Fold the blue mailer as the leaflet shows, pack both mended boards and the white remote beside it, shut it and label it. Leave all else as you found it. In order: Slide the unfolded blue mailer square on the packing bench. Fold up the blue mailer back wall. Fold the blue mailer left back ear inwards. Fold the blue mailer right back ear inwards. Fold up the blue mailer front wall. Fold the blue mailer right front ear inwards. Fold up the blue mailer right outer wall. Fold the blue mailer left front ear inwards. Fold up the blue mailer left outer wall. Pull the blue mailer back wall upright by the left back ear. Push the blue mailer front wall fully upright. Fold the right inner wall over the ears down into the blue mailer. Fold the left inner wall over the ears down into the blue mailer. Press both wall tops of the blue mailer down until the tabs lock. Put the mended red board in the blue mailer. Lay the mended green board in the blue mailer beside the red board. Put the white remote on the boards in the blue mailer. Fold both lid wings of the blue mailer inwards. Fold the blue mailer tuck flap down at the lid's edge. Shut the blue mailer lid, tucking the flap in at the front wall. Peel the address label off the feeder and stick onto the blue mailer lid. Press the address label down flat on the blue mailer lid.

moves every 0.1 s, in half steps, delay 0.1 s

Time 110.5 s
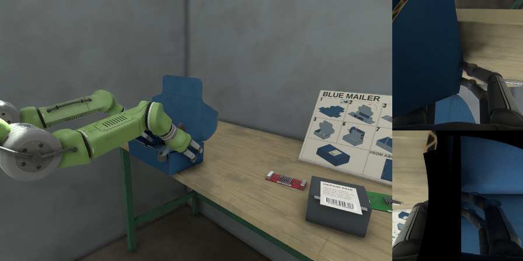C516 R498579447550569552427500569003t518489643i518508640m482507644r482489644e419540354 L455577489564568536441514579005t518509642i518489641m482490644r482509642e353539420

R559498479500504500500 L566500484507494505500
R561498478500506500500 L568500485508494507500
R560496475500506500500 L568498485508492507500
R556496476500504500500 L563500485506492507500i500512495
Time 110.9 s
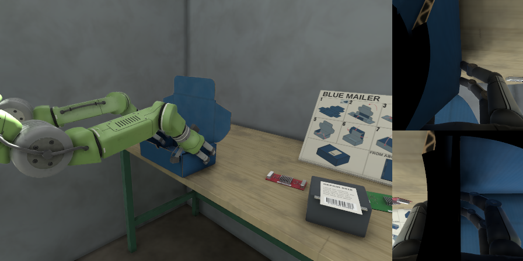C516 R510579443551569550430500571003t518489643i518508640m482507644r482489644e424538356 L468578487559569541437508577004t518509642i518489641m482490644r482509642e363538423

R550496480500504500500 L556500487506494507500
R540496483500504500500 L544500491505494504500i500511496r500473483
R530496488 L533498493503496503500r500472483
R516496491502502501500 L517500495502496501500i500510496m500534477
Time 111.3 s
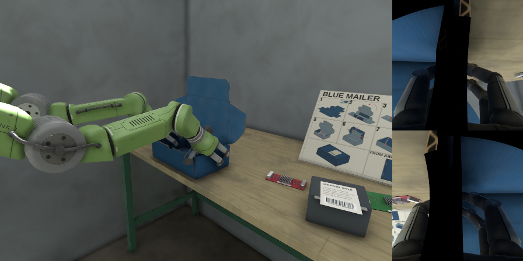C516 R521579440553570549432500573003t518489643i518508640m482507644r482489644e430537358 L480578484554570547434501575004t518510642i518490641m482490643r482509642e375534424

Lt500486492r500472482
L496500500
hold
Ri500476484m500467478r500530483e503486503 Lt500487492i500508497m500532479r500473483e503486503
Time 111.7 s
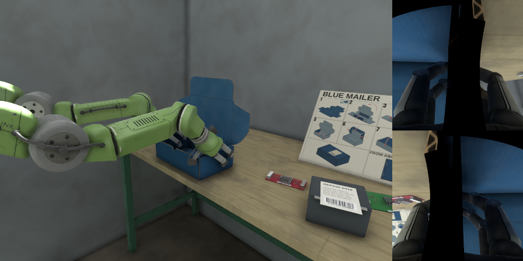C516 R524579439553570549432500574003t518489643i518508640m482507644r482489644e431536358 L483578483553569548433500574004t518510642i518490641m482491643r482509642e378533424

R498502499t500511495i500482488m500472483r500524487 L495502502t500491495i500502500m500527484r500479488
R498506499500500500500t500508497i500485491m500476487r500519491 L495508502t500494497i500496502m500523488r500483491
R498512499t500505498i500488493m500479489r500516493 L495516502t500496498i500493503m500520490r500486493
R499516497t500504499i500492495m500482490r500514494 L497514501t500498499i500492503m500517491r500488494
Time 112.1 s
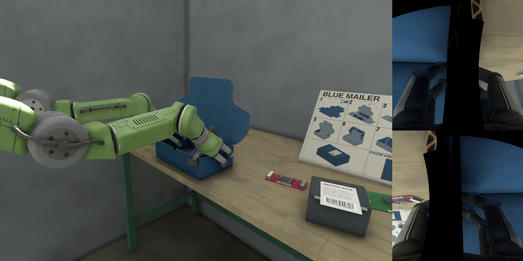C516 R524579439553569549432500574004t518488644i518508640m482508644r482489644e431534358 L483579483553569548433500574006t518510642i518489641m482490643r482510643e378532424

R499522497t500503499i500494496m500483491r500512495 L497520501t500500499i500500499m500516493r500490495
R499528497t500503499i500495497m500484492r500511495 L497524501t500501500i500501498m500515493
R499532497t500502500i500495498m500485493r500511496 L495528502i500502499m500514494r500491496
R499538497i500496499r500510497 L495534502i500499501m500513495r500491497
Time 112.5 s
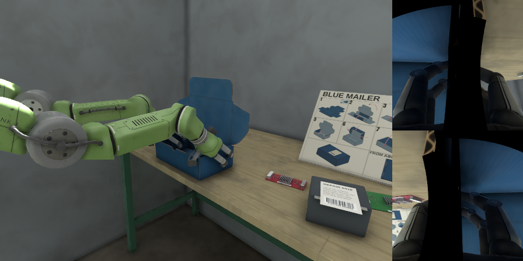C516 R524579439554568549432500574005t518488644i518509640m482508644r482488644e432535358 L483579483554568549433500574011t518511642i518485642m482490643r482510642e378532425

R499538497t500505498i500501502m500486494r500512496 L495534502i500498501m500512495r500492497
Rm500487494r500511495 Lm500511496r500493498
hold
Rr500511496 L495532502498500506500i500499500r500493498
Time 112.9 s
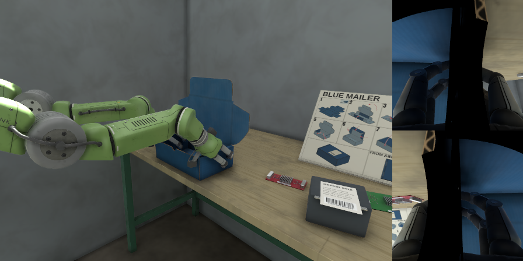C516 R524580439554568550432500574006t518488644i518510641m482508644r482488644e432535358 L483580483555568549432501574013t518512642i518484643m482490643r482511642e378532425

Rt500504498
Rm500488496r500509497 Lm500510497r500494498
R496530499t500501499m500494498r500504499 L495524502t500500501m500505499r500497499
R497522497t500500501i500501500m500500501r500501500 L495516502t500501500m500500501r500499500
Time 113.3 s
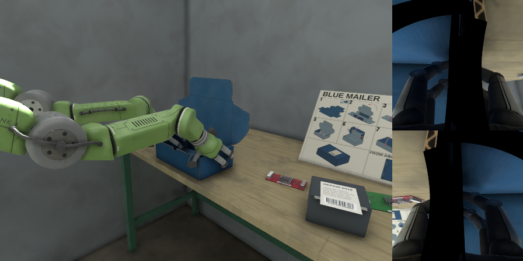C516 R524580439554568549433500574007t518488644i518510642m482509644r482488643e432535358 L483580483554568549433500574013t518512642i518483643m482490643r482511643e378532425

R497516497t500499500m500501500r500499500 L495510502i500499500m500499500r500501500
R497506497t500498500i500502500m500501500r500499500 L496500500t500502499i500498500m500499499r500502500
R496496499t500497500i500503500m500501499r500498500 L496492500t500503500i500497500m500499499r500503500
R496490499t500496500i500504500m500503499r500496500 L496486500t500504500i500496500m500497499r500504500
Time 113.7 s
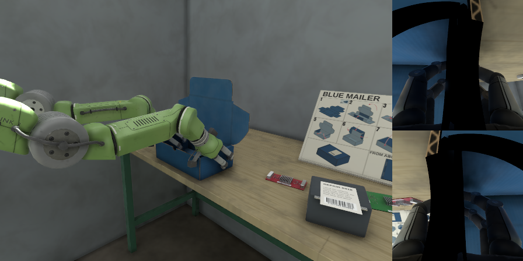C516 R524581438553570548433500574009t518487644i518512642m482511645r482487644e432535358 L483581483553570548432500574015t518513642i518482643m482488644r482512643e378532425

R496488499t500492502i500510503m500513501r500490502 L494486498i500498500
Rt500491502i500510504m500514502r500490502 Li500501500
Ri500509504r500492502 Lt500502501i500501501m500497501r500503501
Rt501496501i500505502r500495501 Lt500505502i500498502m500493502r500507502
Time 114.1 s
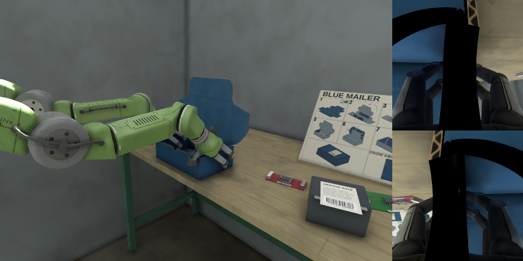C516 R523579438553570548433500574025t518479645i518520644m482520645r482479645e431535358 L482579483553570549432500574022t518517642i518479643m482485643r482515643e377532424

Rt501498501i500503501r500497501 Lt500506503i500496503m500491503r500508503
Lt500506503i500495503r500507503
Rt500499500 Lt500504502m500495502r500505502
R496498500 L497500501t500503501m500497501
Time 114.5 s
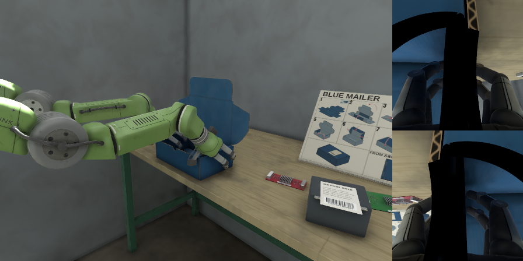C516 R523579438553570548432500574034t519475647i518525646m482526646r482475646e431535358 L482579483553570549432500574030t518523645i518477646m482477646r482523646e377532424

Ri500501500
Li500499500r500501500
hold
Lr500501500
R497494497497500503500 L497494497497500503500
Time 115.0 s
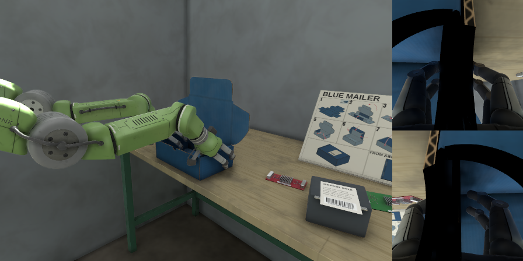C516 R523579439553570548432500574036t519474646i518526646m482526646r482474647e431535358 L482579484553570549432500574035t518525646i518475647m482475647r482525646e377532424

R491478490489500513500 L490478492489500513500
R484456486478500524500 L482456485478500524500
R478438479468500535500 L476438478466500534500
R477428475461500543500 L473428475459500542500
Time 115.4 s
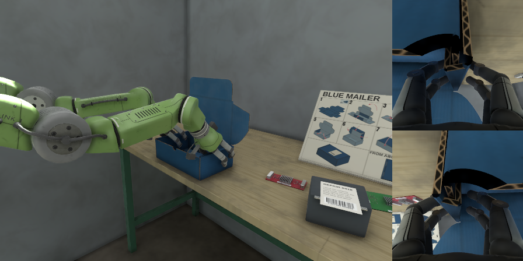C516 R521575437547577543432500574036t519474646i518526646m482526646r482474647e433531360 L480575482547577543432500574035t518525646i518474647m482475647r482526646e379528426

R482434474460500545500 L475434482460500545500
R494450476461500543500 L477450494462500544500
R509474482465500538500 L482474508465500538500
R520490486469500533500 L487490523469500533500
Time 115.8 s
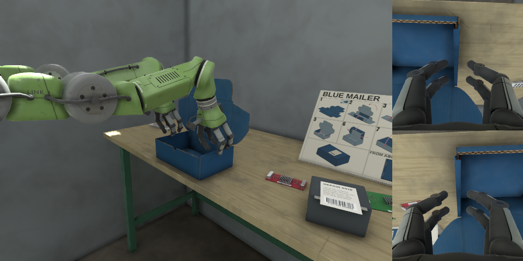C516 R518564431521596519433500574036t519474646i518526646m482526646r482474647e446513370 L475564478521596519432500574035t518525646i518474647m482475647r482526646e392510433

R521500489474500529500 L488502526474500529500
R514508490482500519500 L489508517482500519500
R505512493 L492514505490500509500
R498514495497500501500 L494514500
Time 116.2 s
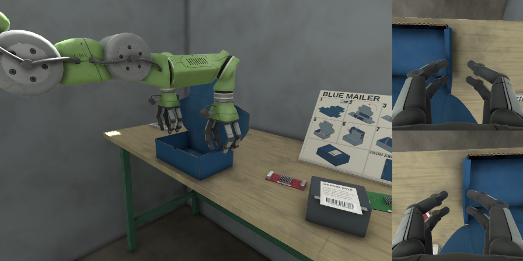C516 R522564429501600501433500574036t519474646i518526646m482526646r482474647e460495379 L473564482501600501432500574035t518525646i518474647m482475647r482526646e403494444

R495510496 L492510497
R495510496i500501501m500501501 L494510498m500499500
hold
hold
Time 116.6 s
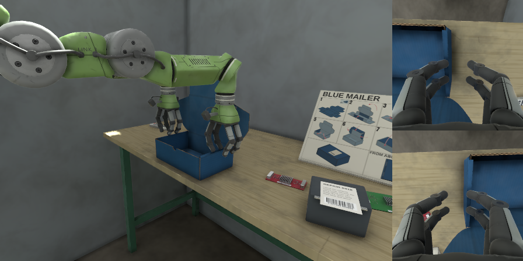C516 R522566428500600500433500574035t519474646i518525646m482525646r482474647e462494380 L472566482501600500432501574035t518525646i518475646m482475646r482526646e405494445

R497516497 L496514499i500498501m500498501
R495522496i500502501m500502501e500520500 L494520500e500520500
R495526496i500503502m500503502 L492526499
R494532493 L492530499m500497501
